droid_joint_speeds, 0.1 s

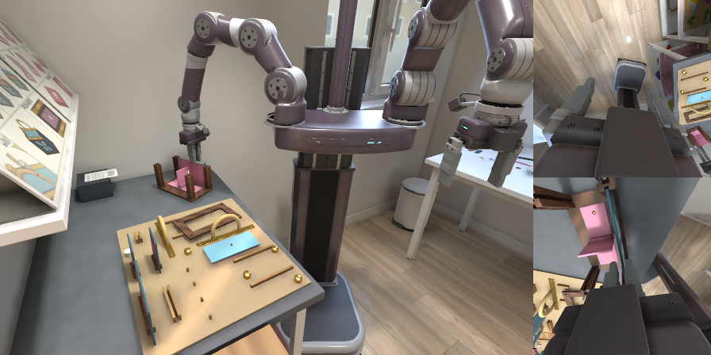R joints 118 36 34 90 0 20 5, -119 -529 131, 0 0 -100, -84 54 0, 16. L joints -4 13 21 102 0 45 4, 425 163 325, 0 0 -100, 0 -100 0, 94. Torso joints 824. Base. Camera 923 -259 578, -89 2 -45, 1 100 1

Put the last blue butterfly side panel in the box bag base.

[-0.25, -0.39, 0.00, 0.30, 0.00, 0.07, -0.22, 0.83, -0.01, 0.00, 0.00, 0.00, 0.00, 0.00, 0.01, 0.00, -0.001, 0.000, 0.000, 0.00]
